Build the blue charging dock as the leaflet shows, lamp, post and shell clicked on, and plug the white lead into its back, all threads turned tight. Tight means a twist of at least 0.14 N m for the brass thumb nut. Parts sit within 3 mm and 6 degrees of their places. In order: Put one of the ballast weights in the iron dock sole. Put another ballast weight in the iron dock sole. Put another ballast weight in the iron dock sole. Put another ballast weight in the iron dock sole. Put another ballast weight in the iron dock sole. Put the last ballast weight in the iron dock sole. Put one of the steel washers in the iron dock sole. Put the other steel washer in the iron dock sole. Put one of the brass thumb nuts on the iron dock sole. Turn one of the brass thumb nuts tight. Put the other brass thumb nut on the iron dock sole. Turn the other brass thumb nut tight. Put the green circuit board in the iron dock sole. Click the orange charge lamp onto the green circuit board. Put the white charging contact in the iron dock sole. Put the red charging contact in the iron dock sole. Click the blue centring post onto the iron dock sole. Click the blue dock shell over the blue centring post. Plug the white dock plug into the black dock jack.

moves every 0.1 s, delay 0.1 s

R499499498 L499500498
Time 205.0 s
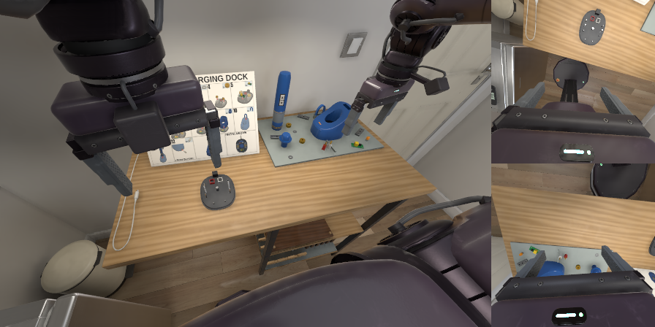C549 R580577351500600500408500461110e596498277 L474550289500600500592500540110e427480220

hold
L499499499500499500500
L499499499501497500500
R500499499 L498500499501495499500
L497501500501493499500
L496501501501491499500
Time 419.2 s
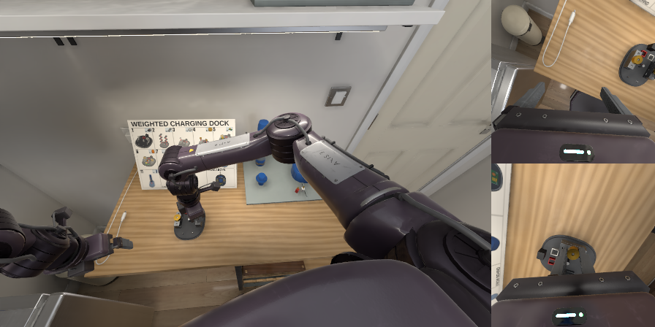C549 R455659324500600500537500407024e525565326 L402638287490597523592500540110e372541213

R501499499500552501500e498503499
R501499499500552501500e500499500
R501499499500552501500
R501499499500549501510e499500500
R501499499500530500500
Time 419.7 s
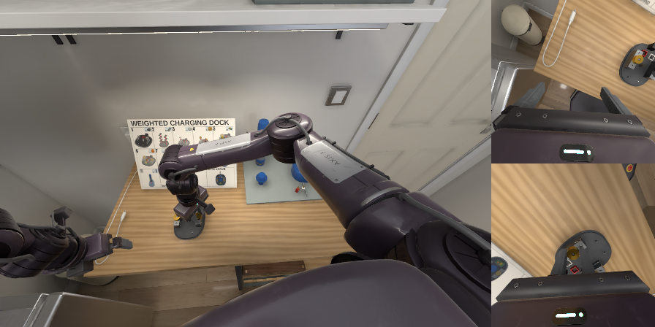C549 R455658324500600501442500418024e525565326 L402637286490597522592500540110e372541213

R501499499500510500500
hold
hold
R502500500
hold
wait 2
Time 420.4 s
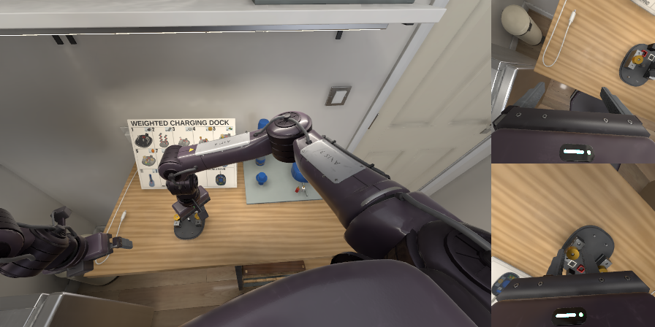C549 R455658324500600501429500430034e525564326 L402637287490597522592500540110e372541213

R502499499500478500500e498491500
R502499499500456500500
R501499500500448500500
R501499500500448500500
R502499500500448500500e492483498
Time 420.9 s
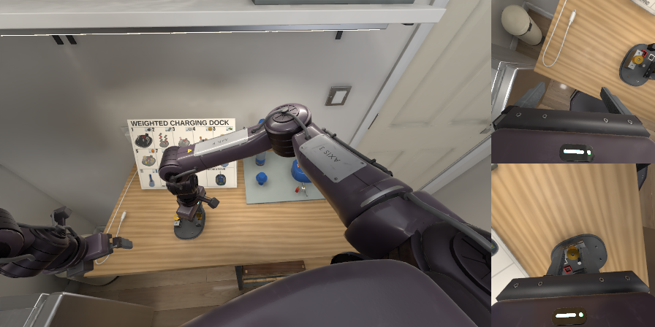C549 R455658324499600500485500401034e524560326 L402637287490597523592500540110e372541213

R502499499500448500500
R501499499501447500500
R501499499501447500500
R501499500500448500500e491485496
R502499499500448500500
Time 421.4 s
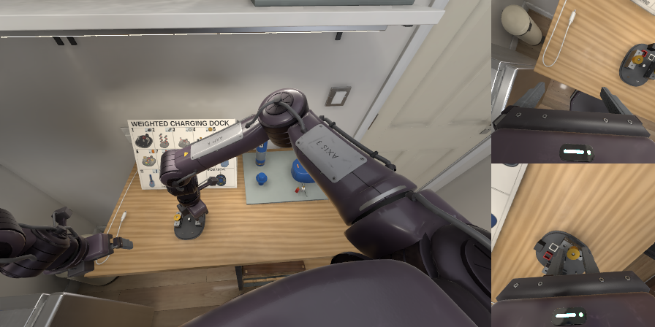C549 R455659325500600500575501434034e520552325 L402638287490597523592500540110e372541214

R502499499500448500500
R501499499500448500500
R501499500500448500500e494490496
R502499500500448500500e498498499
R502500499501448500500e499503500
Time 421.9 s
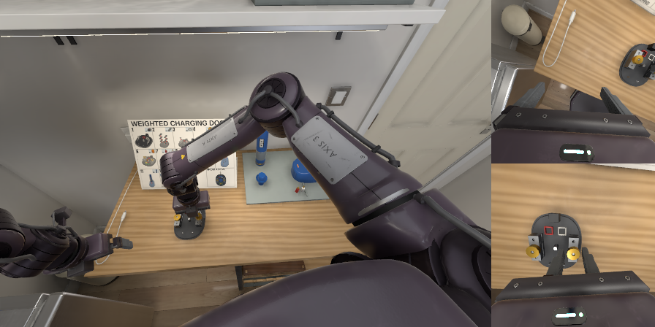C549 R456658325500600500596500529034e516544323 L402638287490597523592500540110e372541214

R501500499501448501500e498501499
R501499499500448500500e498500499
R501498500500448500500e499503500
R502500499500448500500e500501500
R502500499500448500500e498501499
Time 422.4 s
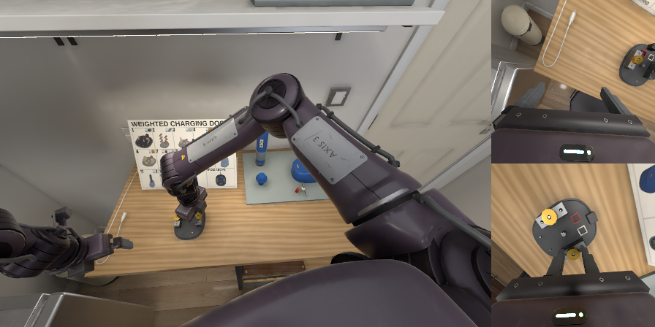C549 R455659325499600500527500596034e516544323 L402638287491597523592500540110e372541214

R501499499500448500500e498500499
R501499500500448500500e498501499
R502499499501447500500e499504500
R501499499501447500500e499502500
R501500499500448500500e496500498
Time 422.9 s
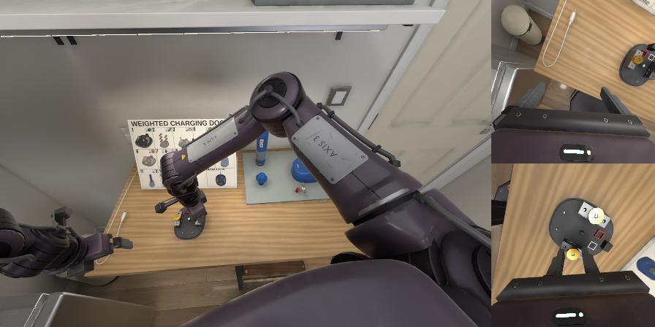C549 R456659324499600501433499574034e517544323 L402638287491597523592500540110e372541213

R502500500500452500500
R502499500500470500500
hold
R501499499
R501499500500500500467
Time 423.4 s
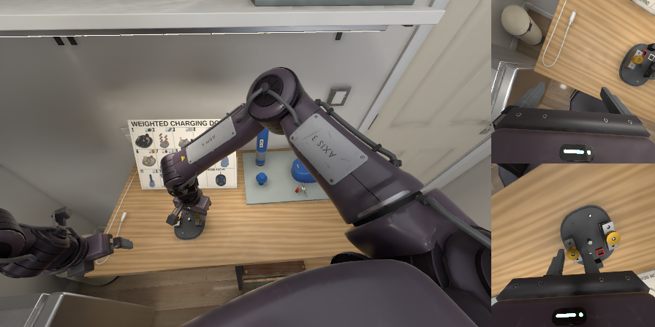C549 R456659325499600500404499526034e515541322 L402638287491597523592500540110e372541214

hold
hold
hold
R501499499
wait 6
R500499498
hold
hold
R500499498500523501500
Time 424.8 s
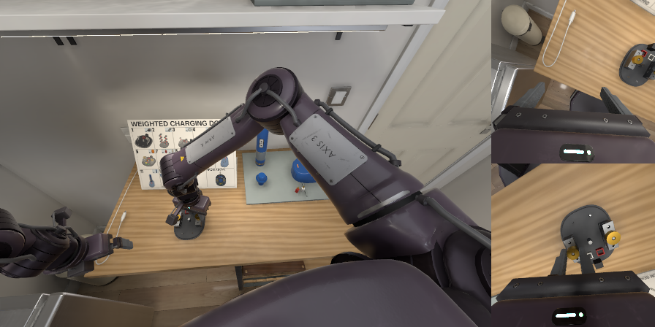C549 R455659324500600500404500526024e514541322 L402638286490597522592500540110e372541213

R500499498500545501500
R500499498500552501500
R500499498500553501500
R500499499500553501500
R500499499500553501500
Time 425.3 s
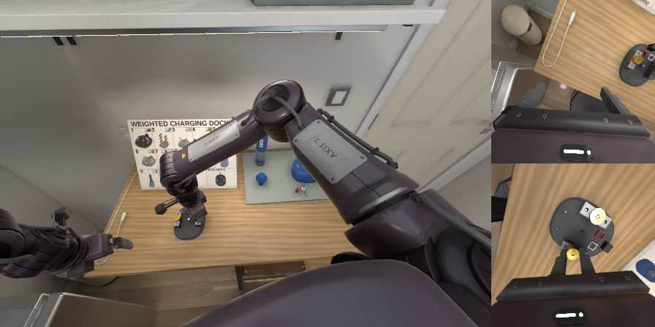C549 R456659324500600501446500584024e518548324 L402638286490597522592500540110e372541213

R500499499500553501500
R500499499500553501500
R500499499500553501500
R500499499500553501500
R500499499500553501500
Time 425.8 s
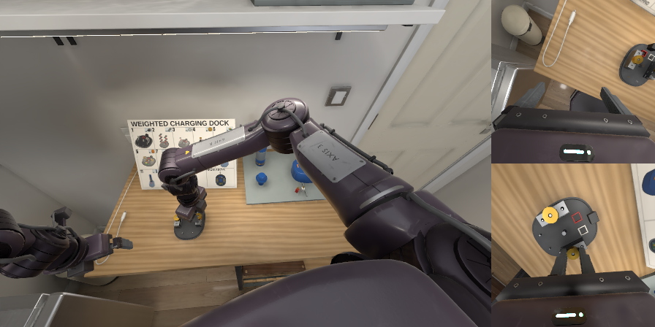C549 R456659324500600500543500590024e522558326 L402638286490597523592500540110e372541213

R500499499500553501500
R500499499500553501500
R500499499500550501500e501508499
R500499499500538501500e499498500
R500499499501525501500
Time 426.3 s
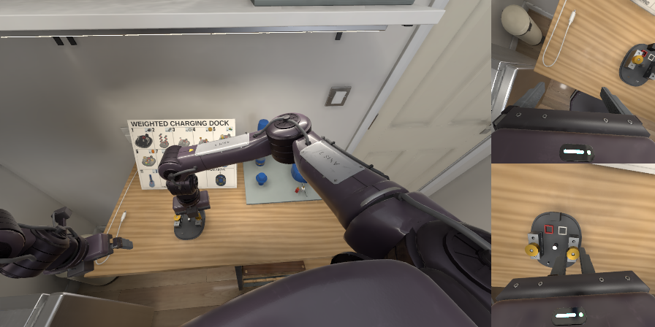C549 R455659324500600500599500514024e525565326 L402638286491597523592500540110e372541213

R500499499501519501500
R501499499500518501500
R501499499500517501500
R501499499500519501500e499498500
R501499499500532501500e498497500
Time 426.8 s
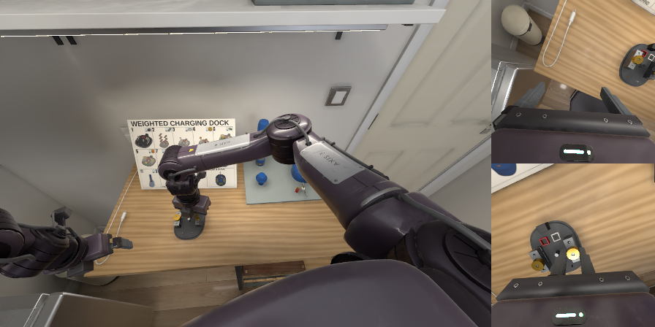C549 R456659324500600500597500474024e525566326 L402637286490597522592500540110e372541213

R501499499500546501500e499497500
R501499499500551501500
R501499499500552501500e498502499
R501499499500553501500e499498500
R501499499500550501500e498498500
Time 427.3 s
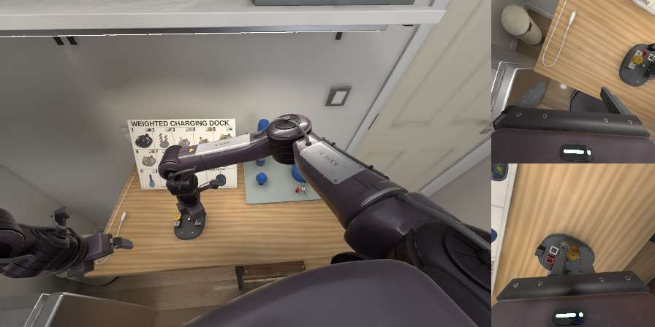C549 R455659324500600500547500412024e525565326 L402638286491597522592500540110e372541213

R501499499500537501500
R501499499500524501500
R501499499500518501500
R501499499500517500500e497498499
R501499499500517500500e497492500
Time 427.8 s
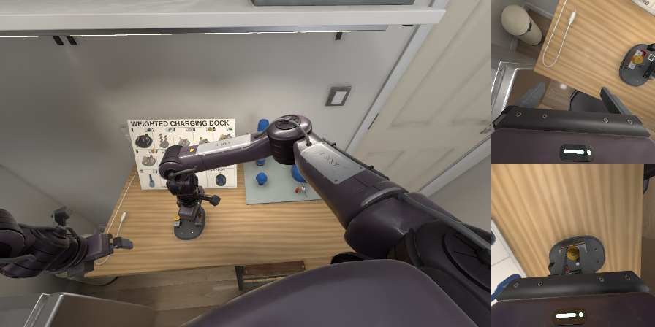C549 R455659324500600500484500401024e525566326 L402638286490597523592500540110e372541213

R501499499500520500500
R501499499500532500500e499501499
R501499499500542501510e498502499
R501499499500529501500
hold
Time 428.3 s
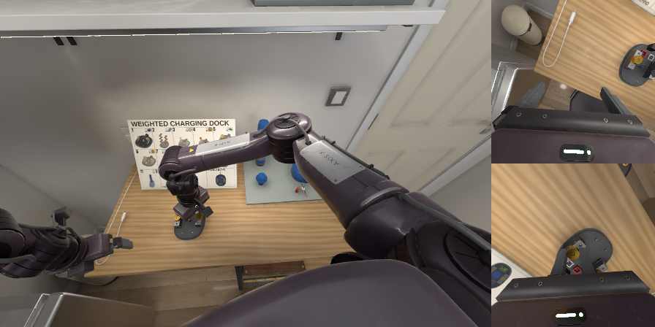C549 R455659324500600500435500424024e525565326 L402638287491597523592500540110e372541213

R501499499500501500500
hold
hold
hold
hold
hold
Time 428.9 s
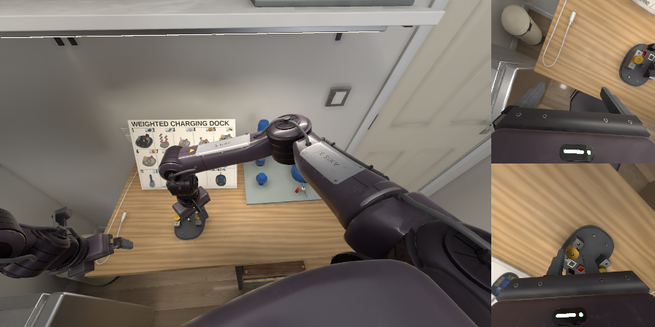C549 R455659324500600500429500430034e525566326 L402638287490597523592500540110e372541214

hold
R501499499500478500500
R501499499500455500500e494487500
R502499499500448500500
R502499499500448500500
R501499499500448500500e493484498
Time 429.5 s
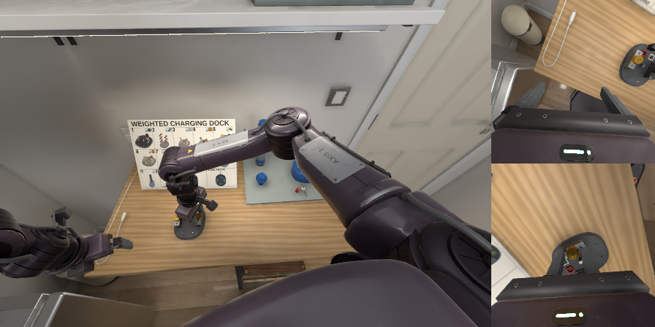C549 R455659324500600500475500403034e524561326 L402638287490597522592500540110e372541213

R501499500501448500500
R501499500501448500500
R502500499500448500500
R502499499500448500500e492484497
R502499499500448500500
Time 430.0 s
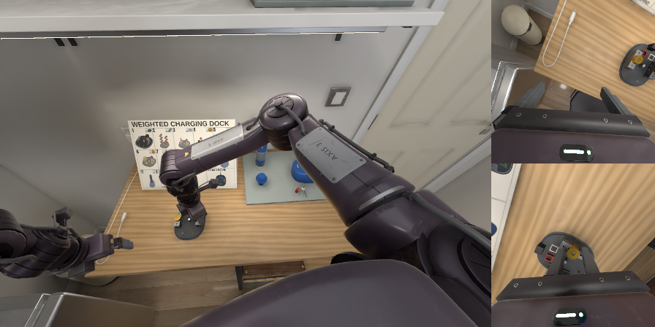C549 R455659324500600500569501427034e521553326 L402638287491597522592500540110e372541214

R501499499500448500500
R501499499500448500500e490484494
R502499500501448500500e492490495
R502499500501448500500e497497498
R502499499500448500500e498501499
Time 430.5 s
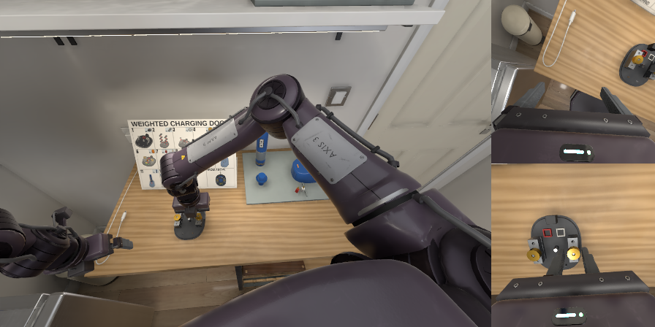C549 R455659324500600501598500519034e516544323 L402638287490597523592500540110e372541214

R501499500500447500500e498500499
R501500500500448500500e499503500
R501500499500448500500e499503500
R502499499500448500500e498500499
R502499499500448500500e498500499
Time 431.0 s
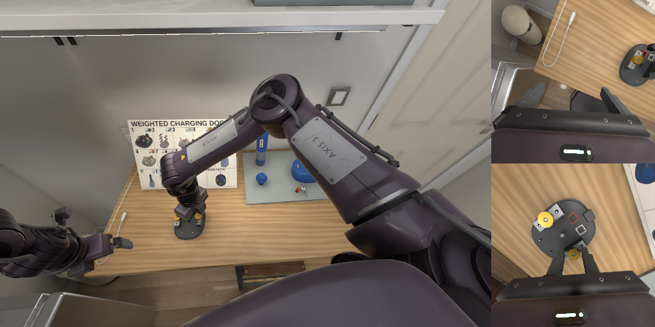C549 R455659324500600500536500593034e516544323 L402638287490597523592500540110e372541213

R501499499500448500500e499504500
R501499499500448500500
R502499500500448500500e498500499
R501499500501447500500e501504501
R502500499500447500500
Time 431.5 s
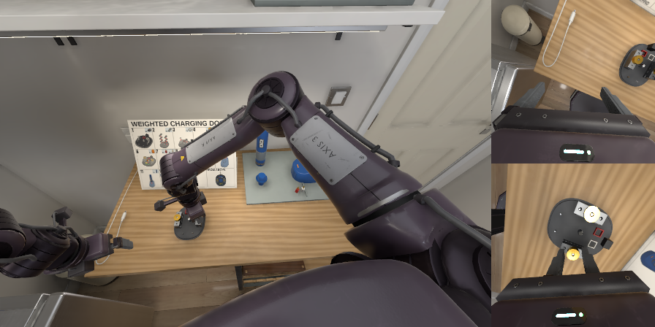C549 R455659324500600500441500581034e516544323 L402638287490597523592500540110e372541214

R501500499500451500500
R501499499500470500500
hold
hold
R502499500500500501467
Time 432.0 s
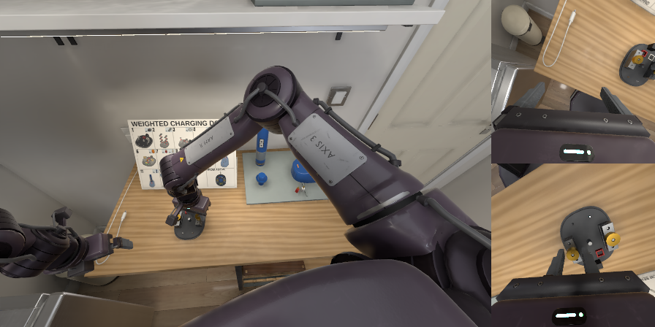C549 R455659324500600500403500526034e514541321 L402638287491597523592500540110e373541214

hold
hold
hold
hold
hold
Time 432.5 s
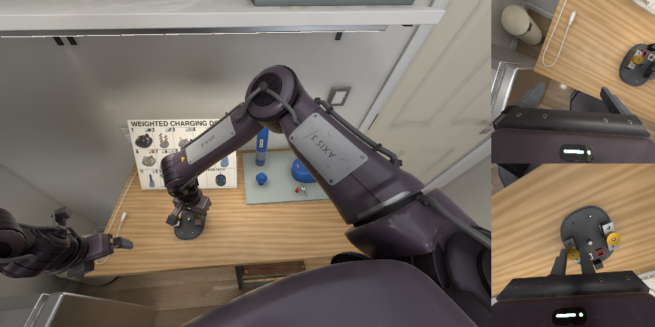C549 R456659324499600500403499526024e514540321 L402638287490597522592500540110e372541213

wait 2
R501499500500522500500
R501499500500544500500
R501499500500551500500
R501499499500551500500
R501499499500551500500
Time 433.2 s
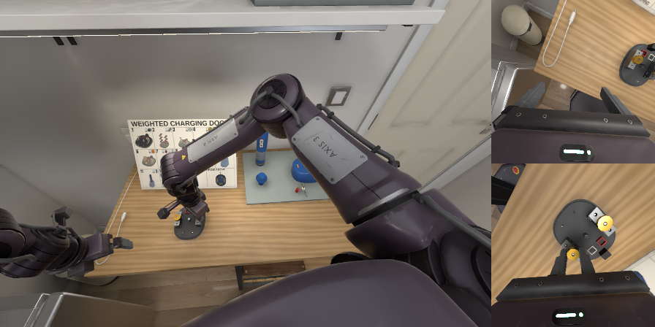C549 R455659324499600500430499571024e517545324 L402638287491597523592500540110e372541213

R501499499499551501500
R501499499499551501500
R501500499500551500500
R501499499500551500500
R501499499500551501500
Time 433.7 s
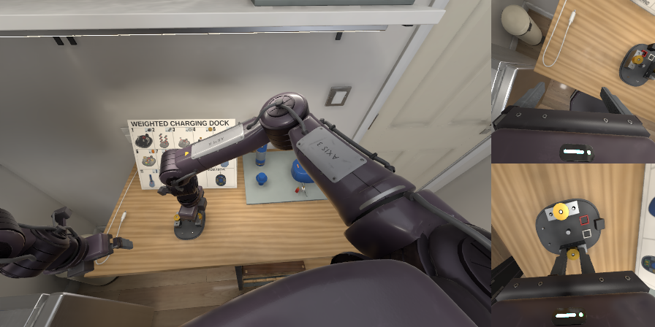C549 R455659324500600501520499598024e521555326 L402638286490597523592500540110e372541213

R501500499500551501500
R501500498499551501500e503513500
R501500498499551501500
R501501498499551501500
R501501498499551501500e502512499
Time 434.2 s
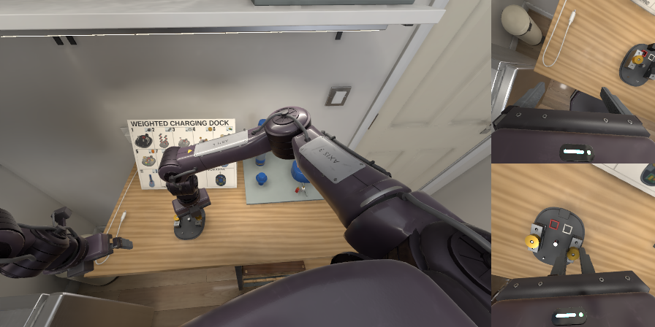C549 R455659324500600501593500537024e524562326 L402638286490597522592500540110e372541213

R501502498500551501500e499505499
R500503498500551501500
R500503498500551501500e500503499
R500503498499551501500e499501499
R500503498499549501500e498502499
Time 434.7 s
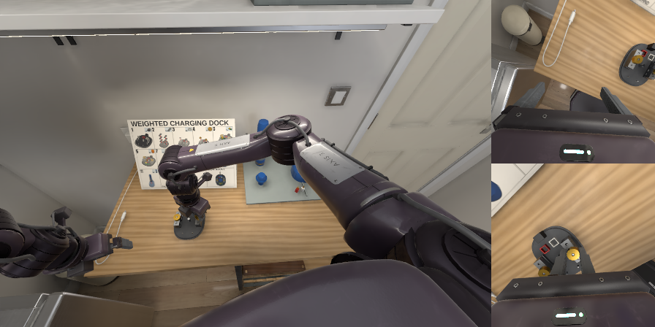C549 R455659325500600501582500443024e524565326 L402637287490597523592500540110e372541213

R500503498500542501500
R500503498500534501500e500505499
R500503499500530501500e498498500
R500503499500529501500
R500503499500529501500e500504499
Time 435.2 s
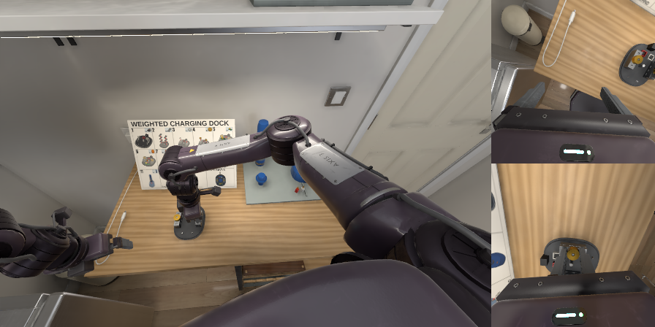C549 R455659325500600501521501402024e524566326 L402638287490597523592500540110e372541214

R500503499499528501500e497499499
R500503499499522501500
R500503499500515501500
R500503499500511501500
R501503499500510500500
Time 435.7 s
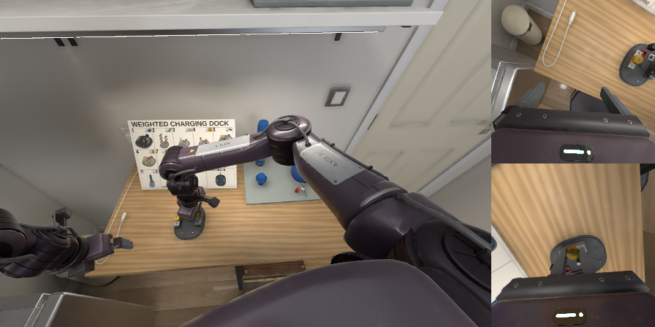C549 R455660325500600501478501402024e525566326 L402638287490597523592500540110e372541214

R501503499499510500500
R502503498499510500500
R502503498500506501500
hold
hold
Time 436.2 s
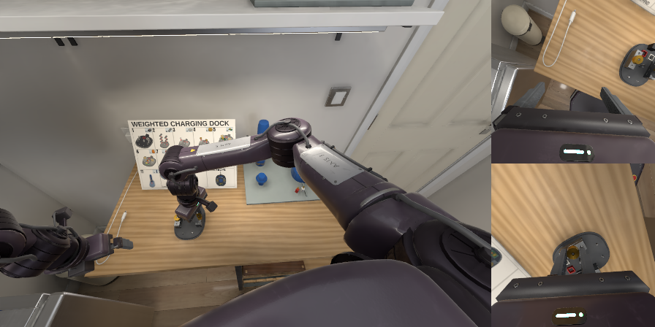C549 R455660325499600501462500407024e526568326 L402638287491597523592500540110e372541214

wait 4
R501499499500500500500
hold
hold
hold
R501499499500500500510
R501499499500500500508
hold
hold
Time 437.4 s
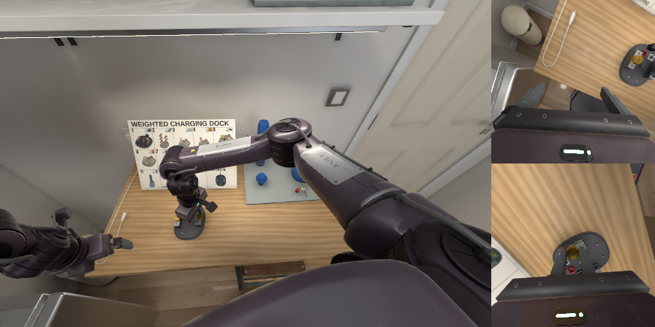C549 R455660324499600501462500407029e525568326 L402638287490597523592500540110e372541213

hold
R502500500
hold
hold
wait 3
R502494499e499492501
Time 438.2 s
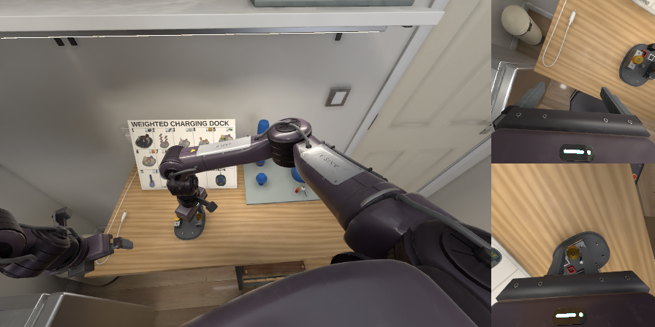C549 R455660325499600501462500407032e526568326 L402638287490597523592500540110e372541214

R504488499e500483503
R515482502e509476507
R528479505e520473510
R540483508e534479510 Le500498503
R549489510499501500500e542488509
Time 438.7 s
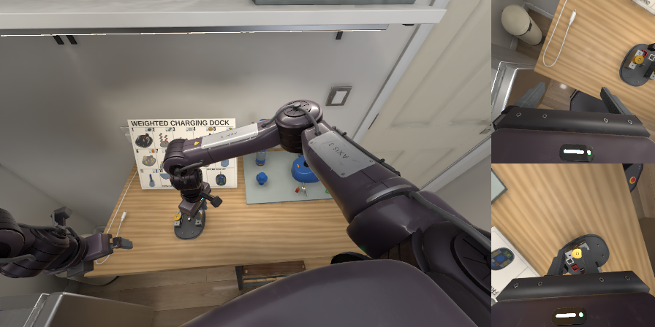C549 R461652326499600501462501407032e531557329 L402637287491597522592500540110e373541213

R553495511
R553498511
R551498511
R551500510
R552501511e545495492
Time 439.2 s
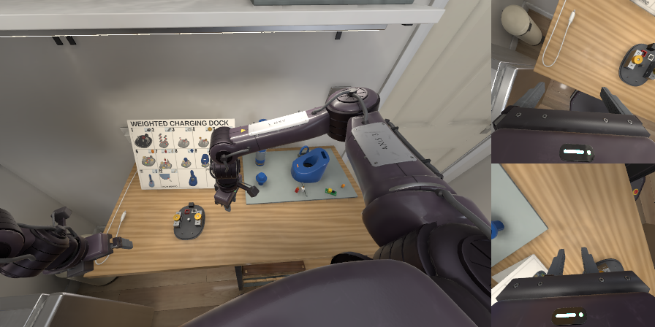C549 R488649332499600500461500408032e558553331 L402637286490597522592500540110e372541213

R553501511e544494488
R552501511
R552502511
R552501511500500499500
R552499511
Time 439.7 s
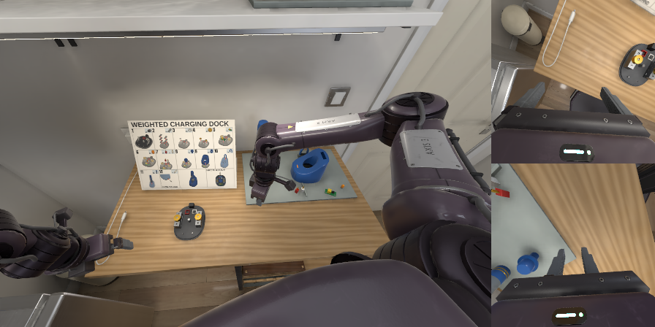C549 R517651338499600500461500408032e584552323 L402638287490597522592500540110e372541213

R551498511
R551497511
R551497511
R551498511
R551499511
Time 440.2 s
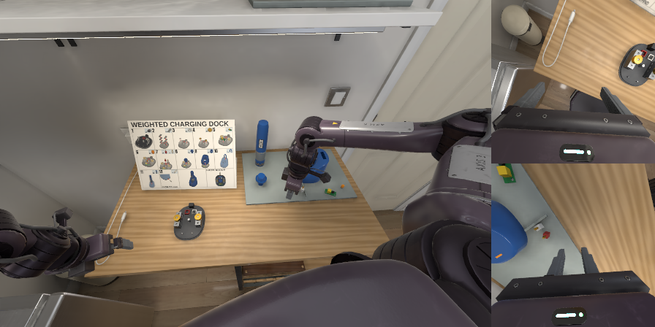C549 R545650345500600500461500408032e603553309 L402638287490597523592500540110e372541214

R551499512
R551501512
R551503511
R550506511
R547509511500501499500
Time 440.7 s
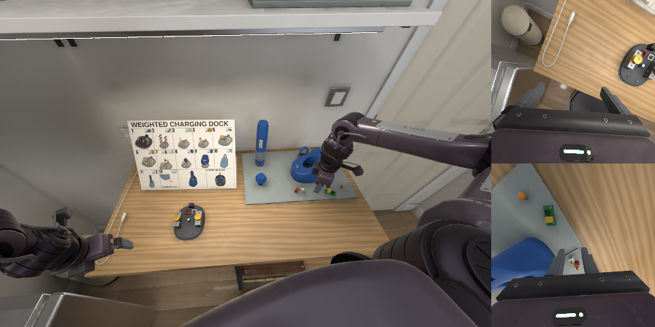C549 R574651352500600500461500408032e613554296 L402638287490597522592500540110e371541214

R535513509
R522516505
R509513502
R502508500
hold
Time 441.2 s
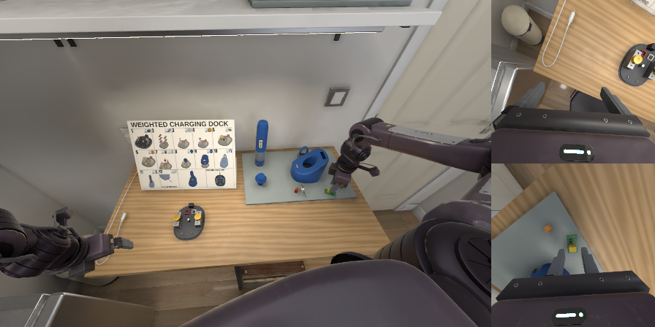C549 R590658356500600499461499408032e613555295 L401638287490597522592500540110e371541214

hold
hold
hold
hold
hold
R498499499
